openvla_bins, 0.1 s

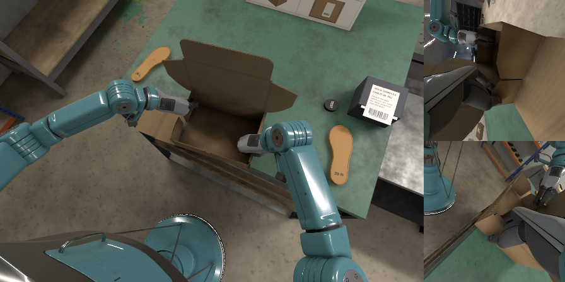R 134 40 700, 32 30 90, -89 -22 39, 5, tips 16 46 123, 22 66 124, 4 67 122. L -74 -126 739, 33 -30 89, -92 -31 24, 0, tips 14 -40 124, 22 -51 126, 5 -52 125. Base. Camera 707, -8 -33 -94

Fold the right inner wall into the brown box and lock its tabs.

128 128 128 128 128 128 0 128 128 128 128 128 128 128 128 128 128 128 128 128 128 128 0 127 136 130 129 122 130 128 126 129 128 128 128
